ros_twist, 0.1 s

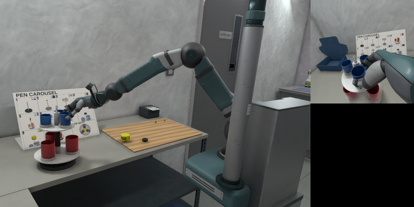R 558 516 233, 3 77 -64, 100 -5 0, 38, tips 16 18 124, 21 72 125, 4 71 125. Camera -502 788 564, 80 -55 -24, -55 -83 7

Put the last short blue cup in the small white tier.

twist: {linear: {x: -0.008, y: -0.006, z: -0.014}, angular: {x: 0.00, y: 0.00, z: 0.00}}
gripper: {position: 0.023}
thumb: {thumb_x: 0.000, thumb_y: 0.000, thumb_z: 0.000}
index: {index_x: 0.000, index_y: 0.000, index_z: 0.000}
middle: {middle_x: 0.000, middle_y: 0.000, middle_z: 0.000}
